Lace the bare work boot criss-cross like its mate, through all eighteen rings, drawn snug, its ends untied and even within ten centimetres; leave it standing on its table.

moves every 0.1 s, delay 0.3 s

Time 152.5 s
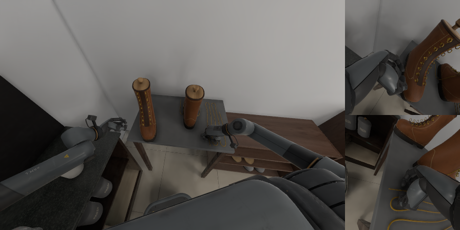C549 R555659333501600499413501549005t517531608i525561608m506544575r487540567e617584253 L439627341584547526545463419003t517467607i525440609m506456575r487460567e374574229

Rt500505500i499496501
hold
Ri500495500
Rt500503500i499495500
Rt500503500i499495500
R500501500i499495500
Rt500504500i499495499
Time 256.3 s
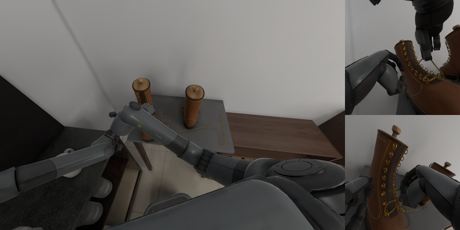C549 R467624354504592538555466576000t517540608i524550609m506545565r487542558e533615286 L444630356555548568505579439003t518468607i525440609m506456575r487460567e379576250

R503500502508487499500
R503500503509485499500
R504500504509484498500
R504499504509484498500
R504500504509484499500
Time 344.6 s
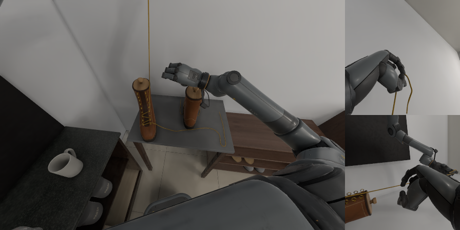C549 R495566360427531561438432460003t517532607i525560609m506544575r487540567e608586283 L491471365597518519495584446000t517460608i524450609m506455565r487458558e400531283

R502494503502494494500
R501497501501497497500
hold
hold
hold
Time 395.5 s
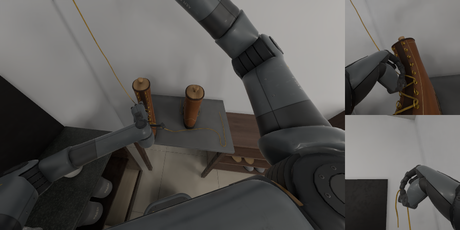C549 R432482357406517471470417547000t517538608i524551609m506545565r487542558e554535326 L457621365487562577540575447000t517461608i524450609m506456565r487458558e398591268

hold
hold
hold
hold
hold
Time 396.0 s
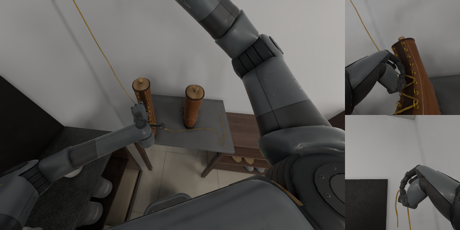C549 R432482357406517471470417547000t517538608i524551609m506545565r487542558e554535326 L457621365487562577540575447000t517461608i524450609m506456565r487458558e398591268

Lt501498499i500501498m500500502r500501502
Lt500503499i500494499m500500506r500501505
Lt500506500i501491500m500500506r500501505
Lt500507500i501490500m500500506r500500506
Li500494501m500500505r500501505
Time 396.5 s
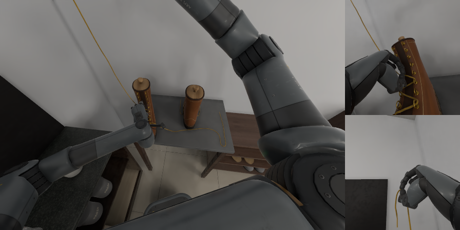C549 R432482357406517471470417547000t517538608i524551609m506545565r487542558e554535326 L457621365487562577540575447000t517461608i524449609m506456566r487459559e399591268

Li500498500
hold
hold
hold
L500499499
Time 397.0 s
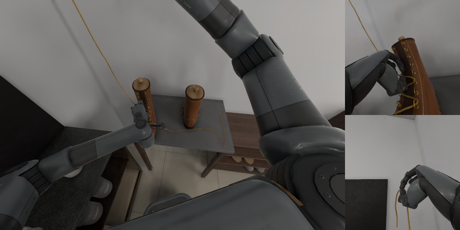C549 R432482357406517471470417547000t517538608i524551609m506545565r487542558e554535326 L457621365487562577540575447003t517468607i525440609m506456575r487460567e399591268

R501499500 L501497496
R501498500 L501494492
R500495500 L502491488500501500500
R500493500499500500500 L502488485501502501500
R500492499 L501489486502505504500
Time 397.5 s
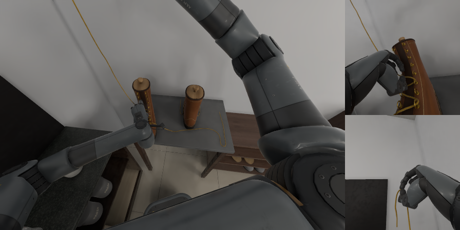C549 R432482357406517471470417548000t517538608i524551609m506545565r487542558e555535326 L457621364487562577540575447003t517468607i525440609m506456575r487460567e398591267

R500493500 L500491490503509506500
R500496500 L498492493504512508500
R500499500500500501500 L496493494504514510500
L495492494505514511500
L495490494506514511500
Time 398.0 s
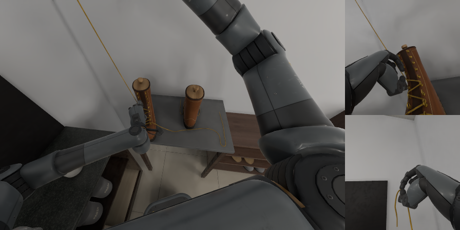C549 R432479357406517471470418548000t517538608i524551609m506545565r487542558e554533326 L458615358491559581530579446003t517468607i525440609m506456575r487460567e393587264

L494488493506514511500
L493486491506514512500
L493485490506514512500e483472485
L492484490506513512500
R500499500 L491482490506513512500
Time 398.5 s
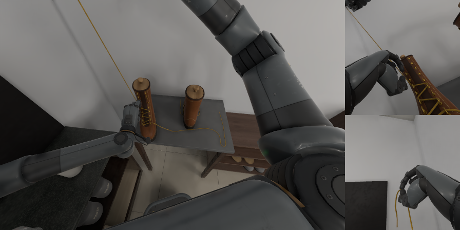C549 R432479357406516471471417548000t517538608i524551609m506545565r487542558e554534326 L455609355501549587498587451003t517468607i525440609m506456575r487460567e382577257

L491481489506513512500
L490480488506513512500
L490478488506513512500
L489476489506513512500
L488475490506513512500
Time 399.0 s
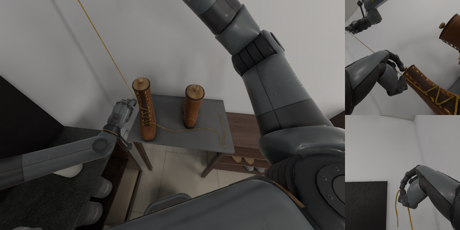C549 R432478357406516471471417548000t517538608i524551609m506545565r487542558e553533325 L451599349513541590466588465003t517468607i525440609m506456575r487460567e374562247

L486474494505513512500
L485474498505513512500
L483472502505513512500
L481470506505513512500
L480469508505514512500
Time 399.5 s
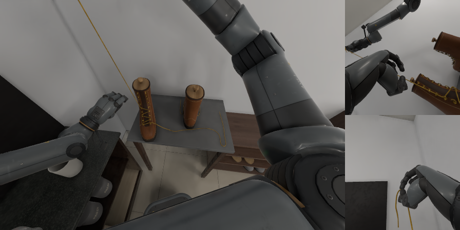C549 R432478357406516471471417548000t517538608i524551609m506545565r487542558e553533326 L445585344527536589440579486003t517468607i525440609m506456575r487460567e371548234

L480468508505514512500
L481468507505514512500
L482470506504513511500
L486477505502510508500
L491484503501507505500
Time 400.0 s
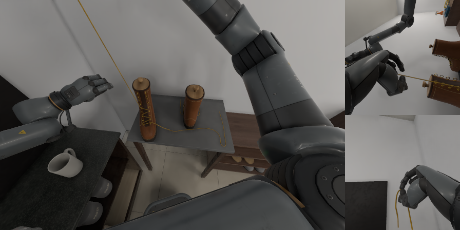C549 R432478357406516471471417548000t517538608i524551609m506545565r487542558e554533326 L435568347540536585423563510003t517468607i525440609m506456575r487460567e371540230

L496491502501504503500
hold
L500499500
hold
hold
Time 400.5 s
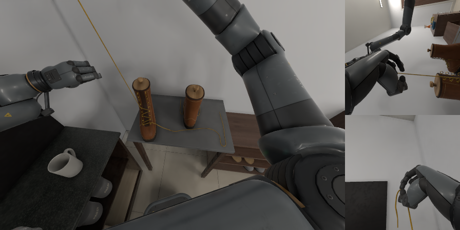C549 R432478357406516471471417548000t517538608i524551609m506545565r487542558e554533325 L429559349547538580418553523003t517468607i525440609m506456575r487460567e372537233

hold
R496507499
R491516499
R483527499e493511502
R477537499e488518503 Le500497500
R475543500
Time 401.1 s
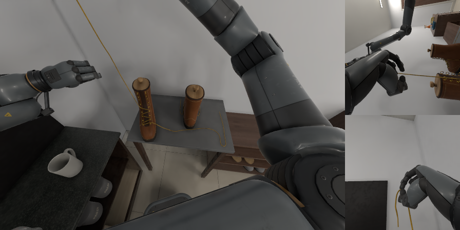C549 R431480357406516471471417548000t517538608i524551609m506545565r487542558e553534326 L429559349547538580418553523003t517468607i525440609m506456575r487460567e372537234

R478546501
R488548504
R499549506
R509550508
R515550511 L501500500
